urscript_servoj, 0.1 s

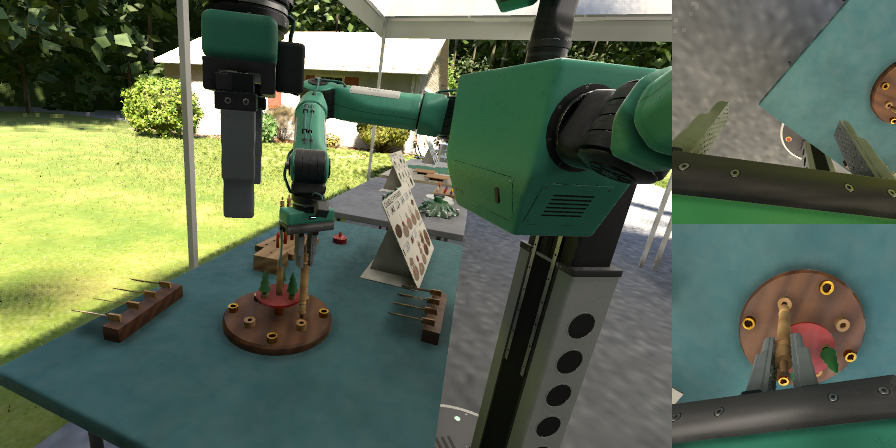R joints 95 23 -114 109 88 -67 -27, 493 -45 195, -1 1 -100, 92 38 0, 15. L joints 114 58 -102 96 103 -97 38, 589 370 450, 0 0 -100, 0 -100 0, 110. Torso joints 701. Base. Camera 564 685 515, -17 -94 -30, -98 15 8
servoj([1.6588, 0.3983, -1.9874, 1.9025, 1.5275, -1.1702, -0.4707]) # right
rq_move(221) # right
servoj([1.9894, 1.0087, -1.7805, 1.6766, 1.8045, -1.6921, 0.6597]) # left
rq_move(0) # left
set_torso([0.701])
set_base([0.000, 0.000, 0.0000])

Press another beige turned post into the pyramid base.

rq_move(255) # right
set_base([0.000, 0.000, -0.0002])
